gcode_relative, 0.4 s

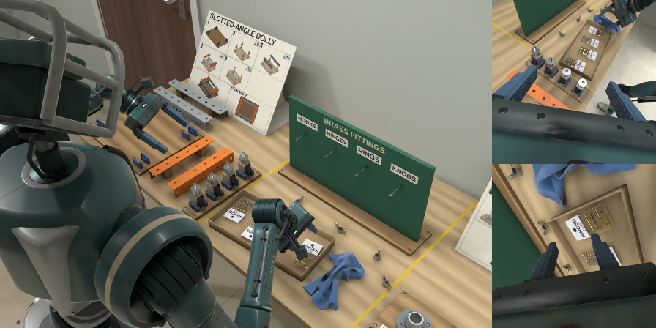R 483 -147 71, 54 -2 -84, -83 17 -53, 53. L 438 262 217, 31 -76 -58, -92 -38 0, 110. Base. Camera -187 -682 1058, 52 55 -65, 69 -72 -6

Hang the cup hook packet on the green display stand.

T1 G91 G1 X-0.2 Y36.4 Z-3.6 A15.3 B9.8 C-27.4 S56.2
